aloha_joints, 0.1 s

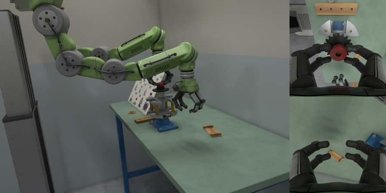R joints 14 16 45 44 132 132 3, 585 -323 152, 1 1 -100, -41 91 0, 36, tips 18 -26 130, 18 26 130, -18 27 131, -18 -26 131. L joints -30 28 45 39 57 -144 -95, 560 -76 231, 1 0 -100, 100 -2 1, 32, tips 18 24 130, 18 -24 130, -18 -24 131, -18 24 131. Torso joints 784. Base. Camera 96 -1195 485, 31 92 -25, 94 -34 -8
[-0.522, 0.486, 0.783, 0.676, 0.987, -2.514, -1.651, 0.25, 0.018, 0.024, 0.130, 0.018, -0.024, 0.130, -0.018, -0.024, 0.131, -0.018, 0.024, 0.131, 0.247, 0.278, 0.794, 0.763, 2.303, 2.308, 0.052, 0.29, 0.018, -0.026, 0.130, 0.018, 0.026, 0.130, -0.018, 0.027, 0.131, -0.018, -0.026, 0.131, 0.784, 0.000, 0.000, 0.000]

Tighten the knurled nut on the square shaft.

[-0.521, 0.476, 0.868, 0.563, 0.936, -2.449, -1.220, 0.24, 0.018, 0.022, 0.130, 0.018, -0.022, 0.130, -0.018, -0.023, 0.131, -0.018, 0.022, 0.131, 0.247, 0.278, 0.794, 0.763, 2.303, 2.308, 0.053, 0.29, 0.018, -0.026, 0.131, 0.018, 0.026, 0.130, -0.018, 0.027, 0.131, -0.018, -0.026, 0.131, 0.784, 0.000, 0.000, 0.000]
